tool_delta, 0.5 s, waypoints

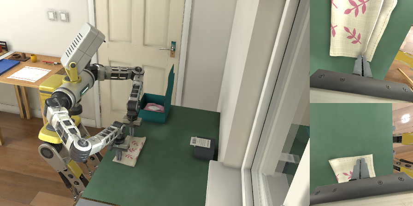R -148 1103 1248, 0 100 0, -97 0 23, 2. L -89 1101 1470, 0 100 0, -97 0 23, 2. Base. Camera 1124, 2 51 86, 100 -5 0

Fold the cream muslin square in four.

R499513500499501499535 L501514504500500499533 B500500500
